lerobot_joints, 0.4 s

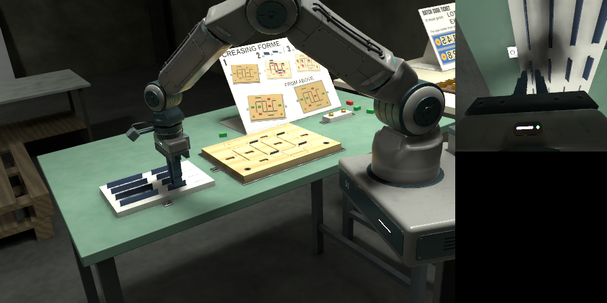R joints -9 45 -38 95 35 51 -64, 582 -161 39, 1 0 -100, 35 -94 0, 16. Torso joints 519. Base. Camera 554 857 517, -10 -92 -38, -98 15 -10
{"j1.pos": -9.0, "j2.pos": 45.3, "j3.pos": -38.2, "j4.pos": 95.4, "j5.pos": 34.6, "j6.pos": 51.4, "j7.pos": -63.8, "grip.pos": 14, "t1.pos": 518.8, "forward.pos": 0.0, "left.pos": 0.0, "turn_left.pos": 0.0}

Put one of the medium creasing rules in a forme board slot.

{"j1.pos": -8.8, "j2.pos": 45.3, "j3.pos": -38.2, "j4.pos": 95.2, "j5.pos": 34.5, "j6.pos": 51.6, "j7.pos": -63.8, "grip.pos": 6, "t1.pos": 518.8, "forward.pos": -0.1, "left.pos": 0.0, "turn_left.pos": 0.0}
